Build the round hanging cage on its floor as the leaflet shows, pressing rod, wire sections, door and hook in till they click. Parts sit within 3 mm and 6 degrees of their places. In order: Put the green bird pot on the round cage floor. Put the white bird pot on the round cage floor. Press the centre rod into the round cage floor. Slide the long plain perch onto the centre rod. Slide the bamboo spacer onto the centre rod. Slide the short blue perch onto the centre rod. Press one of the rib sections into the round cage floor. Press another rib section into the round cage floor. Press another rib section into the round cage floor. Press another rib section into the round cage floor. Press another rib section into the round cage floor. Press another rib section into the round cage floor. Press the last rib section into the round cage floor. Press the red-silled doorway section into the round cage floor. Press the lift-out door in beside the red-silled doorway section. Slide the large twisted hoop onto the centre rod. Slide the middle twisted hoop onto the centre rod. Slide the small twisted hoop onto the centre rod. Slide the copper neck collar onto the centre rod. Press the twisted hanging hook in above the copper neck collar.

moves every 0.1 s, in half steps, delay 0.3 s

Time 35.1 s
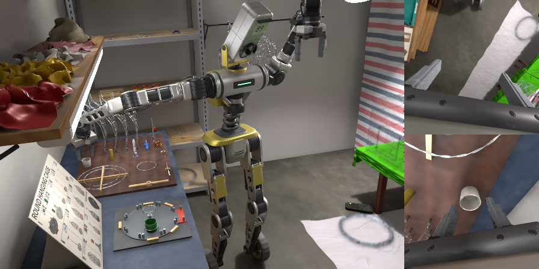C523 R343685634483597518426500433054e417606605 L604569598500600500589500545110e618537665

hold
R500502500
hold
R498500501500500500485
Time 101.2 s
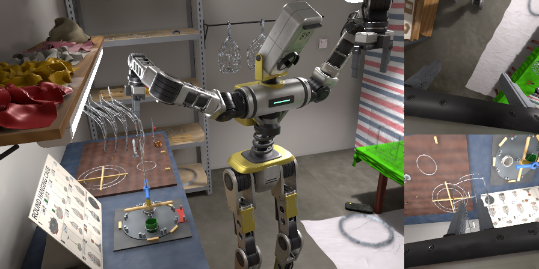C523 R428612569484599494536500407021e466568512 L631569518500600500591500541110e646537585

R499500505
L497498502
hold
hold
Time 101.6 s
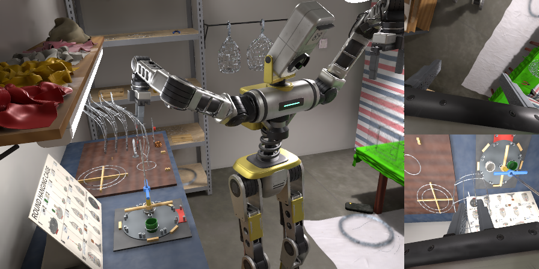C523 R433612553484599493541500409021e477568495 L639569512500600500589500546110e652537580

hold
hold
hold
hold
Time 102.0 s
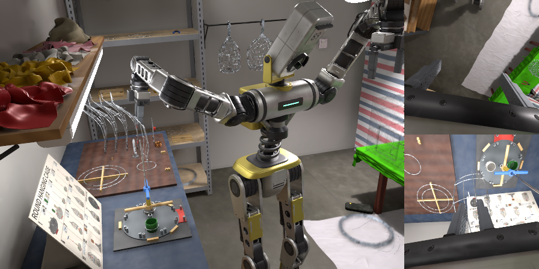C523 R433612554485599493540500409021e476568496 L638569513500600500589500546110e652537580

hold
R497498483
R493496465500502500500
R488496442500510500500
R486500427500520500500
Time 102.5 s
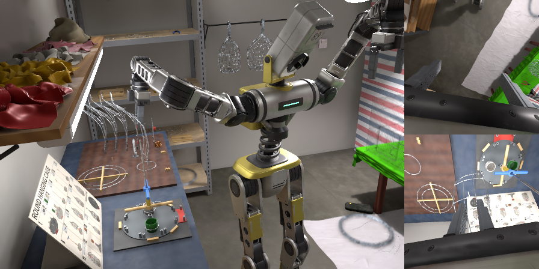C523 R433612554485599493540500409021e477568495 L638569513500600500589500546110e652537580

R485510426500538500500
R487518434498554501500
R489524441498564501500
R490526446499568503500
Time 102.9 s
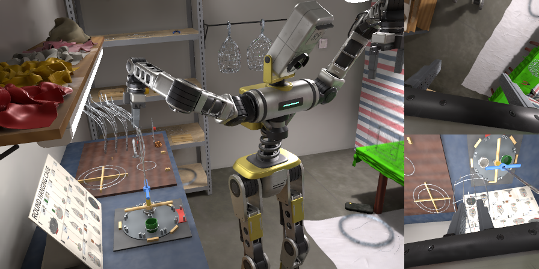C523 R431612543484599495533500406021e483570489 L638569513500600500589500546110e652537580

R490526446499570503500
R491526445498570501500
R490526446498570501500
R491526448501570502500
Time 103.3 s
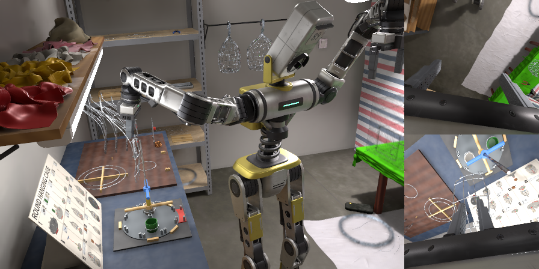C523 R428617529483598502488500401021e490579481 L638569513500600500589500546110e652537580

R492526447501570502500
R494526446498570501500
R492528447498570501500
R492530449501570502500
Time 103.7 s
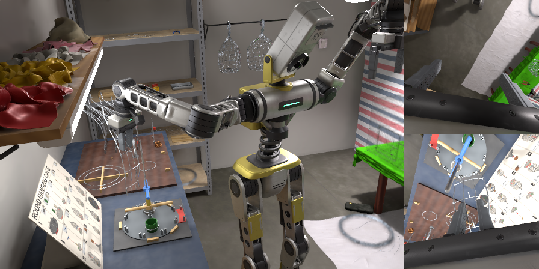C523 R426623517485598511440500420021e495587477 L638569513500600500589500546110e652537580

R495532452501570502500
R496534454500570500500
R495536455500570500500
R495536455500570500500
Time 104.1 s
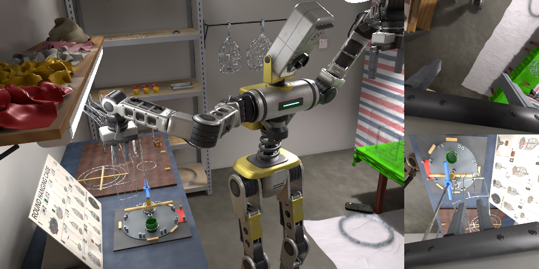C523 R424629506492598518408500461021e495593475 L638569513500600500589500546110e652537580

R495536455501570502500
R498536460501568502500
R505534476500556500500
R512528497500540500500e502500499
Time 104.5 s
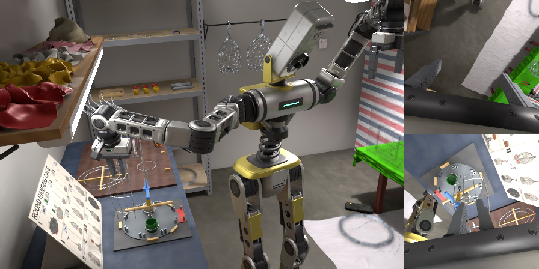C523 R423637495503598520401500512021e492598476 L638569513500600500589500546110e652537580

R519520517500522500500e513498495
R523514528500510500500e518508492
R516508521e513506495
Re503502498
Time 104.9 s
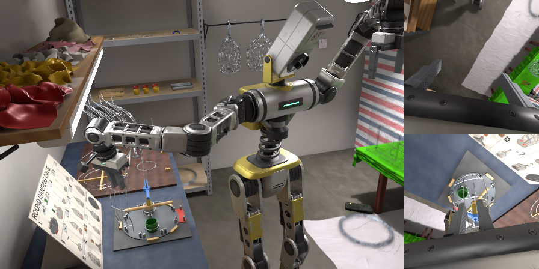C523 R424644490511598518414500551021e490600477 L638569512500600500589500546110e652537580

hold
hold
R501502506500498500500
R503504510
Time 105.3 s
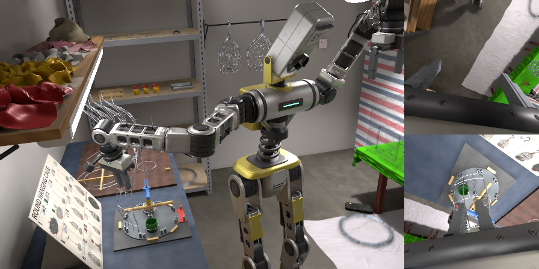C523 R428647494511598517416500555021e493601476 L638569513500600500589500546110e652538580

R501506506500498500500
R501510502
R500516500
R500522500
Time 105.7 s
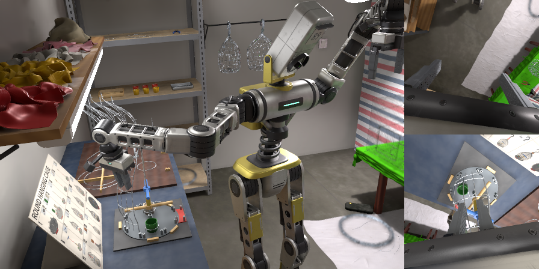C523 R428647495511598518416500554021e493601476 L638569513500600500589500546110e652537580

R500522500
R500518500
R500510500
hold
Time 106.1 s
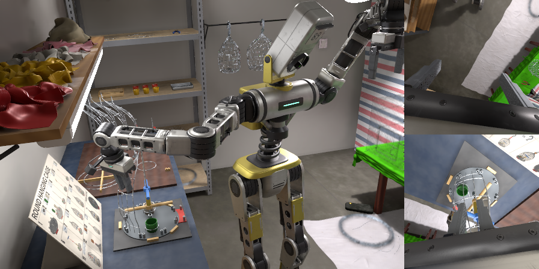C523 R428650495511598518415500553021e493602476 L638569513500600500589500546110e652537580

hold
hold
R499512498
R498522497
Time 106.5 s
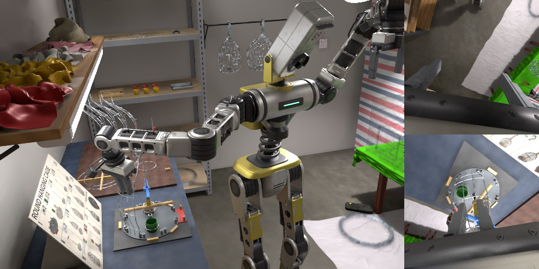C523 R428652496511598518416500554021e493603476 L638569513500600500589500546110e652537580

R497530495497500499500
R497536495
R495536496
hold
hold
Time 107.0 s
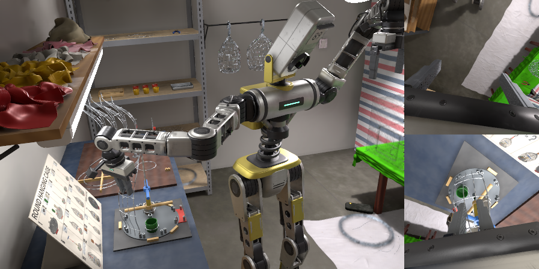C523 R428653495511598517416500554021e493603476 L639569513500600500589500546110e652537580

R496528498
R497518499
R497510499501500497500
R498502501501500497510
R498500501499500498506
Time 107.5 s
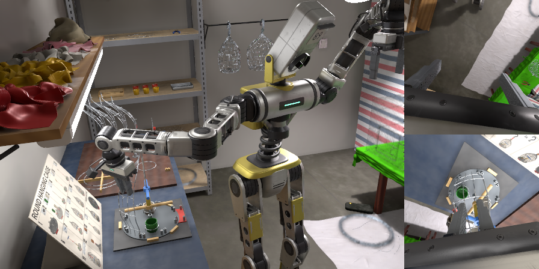C523 R428653495510598517416499554021e493603476 L639570513499600500589501546110e652537580

R500496500
R498478497
R495462491
R489458481e491476505
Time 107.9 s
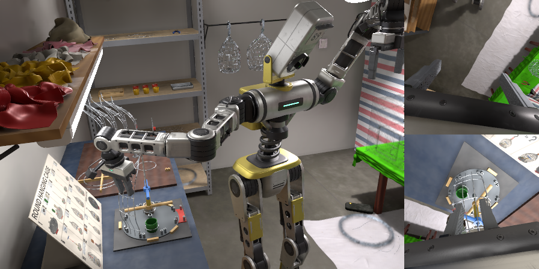C523 R427653495511598517416500554027e493603476 L638569512500600500589500546110e652537580

R490460474500498500500e491464505
R509454483500492500500e512462497
R527446498500484500500e533450493
R535434517500472500500e540446493
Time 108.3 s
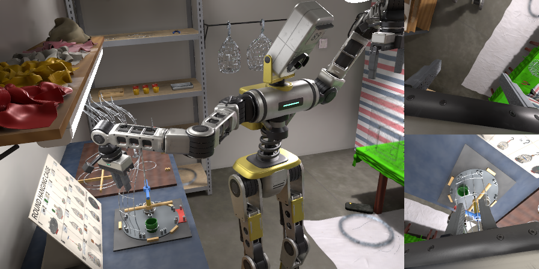C523 R426646493511598517416500554027e492600476 L638569513500600500589500546110e652537580

R530422531500458500500e539452496
R511418540500446500500e520458502
R493422543500436500500e505458509
R485438543500430500500e502462511
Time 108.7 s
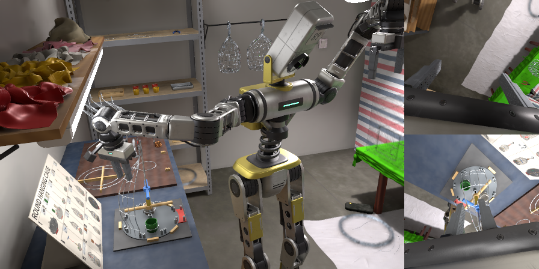C523 R430634493509598518410500543027e497590475 L638569513500600500589500546110e652537580

R484458541500430500500e500464512
R484482541500430500500
R484500541500430500500
R483512539499430498500
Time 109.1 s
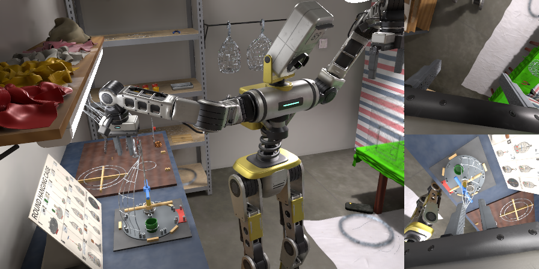C523 R431618502499598519400500498027e500581477 L638569513500600500589500546110e652537580

R483518539499430498500e493484508
R484520541500428500500
R486520540500428500500
R487518537500430500500
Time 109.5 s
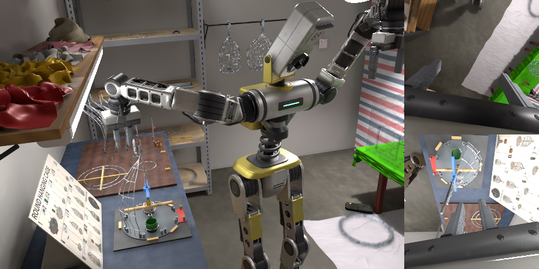C523 R427616510490598516414500448027e500575479 L638569513500600500589500546110e652537580

R485518538502430499500
R486518540502430499500
R488520539501430497500e473462537
R488520539499428498500
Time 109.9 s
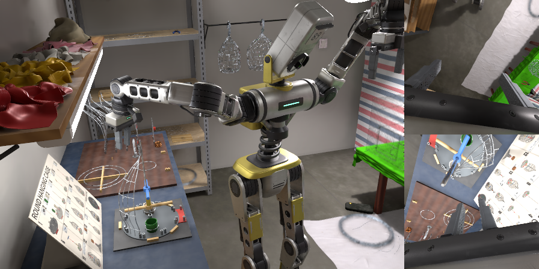C523 R424621519484598508452499412027e497569482 L638569513500600500589500546110e652537580

R488518539500430500500
R490516535502438499500
R491514528502448499500
R496508516500468500500
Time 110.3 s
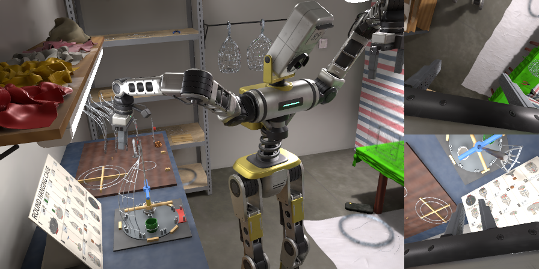C523 R421625528483599499504499400027e491562490 L638569513500600500589500546110e652537580

R499502505
hold
hold
B499500499
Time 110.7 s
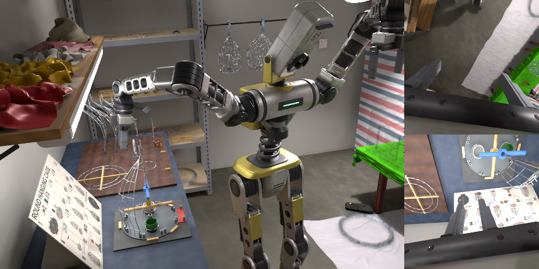C523 R419628534485599493540500408027e485558497 L638569513500600500589500546110e652537580

B494500496
B486500489
B475500481
R498502504500500500500 B465501473
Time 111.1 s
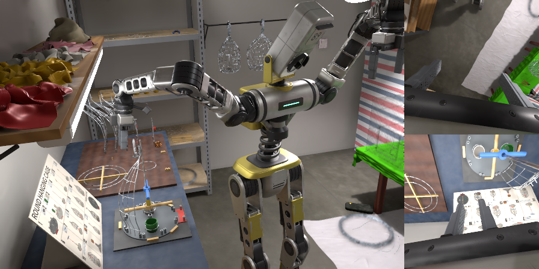C523 R419628534485599493540500408027e485558497 L638569512500600500589500546110e652537580

R499502505 B456502466
B448502460
R499500503 L498500501 B442502455
R498500504 B437503452
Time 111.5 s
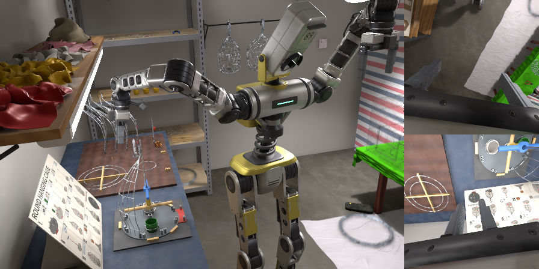C523 R413628550484599494535500406027e476558510 L630569517500600500591500541110e647537584

B434503449
B433503448
B433503448
B435503449
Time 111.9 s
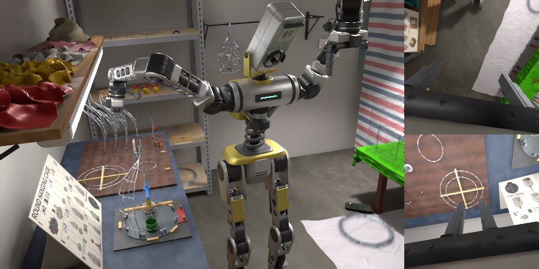C523 R400628594484599496523500403027e458558545 L611569532500600500596500528110e637537595

B438503452
B444503456
B450502461
B458501467
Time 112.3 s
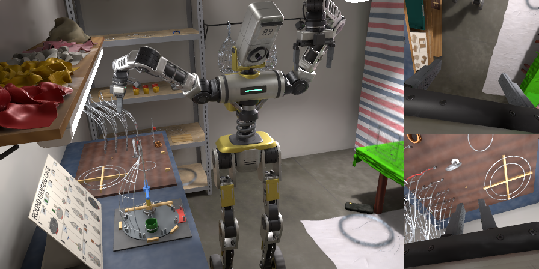C523 R393628647484599499507500400027e442558590 L591569552500600500599500513110e627537611

B466501474
R500500496 L501500497 B476501482
B487500489
L502502496
